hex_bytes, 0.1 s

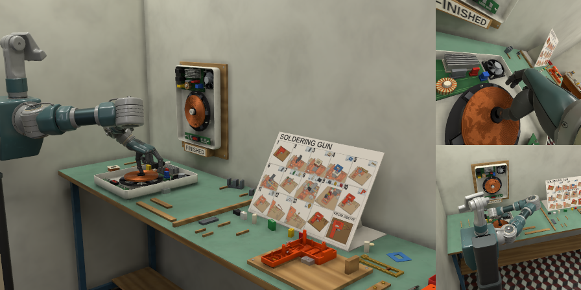R -281 535 1922, 17 98 -4, 96 -18 -21, 61, tips 15 9 124, 24 85 125, 6 85 125, -10 41 65, -21 39 59. Base. Camera 605, 0 22 98, 100 1 0

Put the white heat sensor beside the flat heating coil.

84E81079F80B8088107448018378008007C58008017C5800800800800800800800800800800
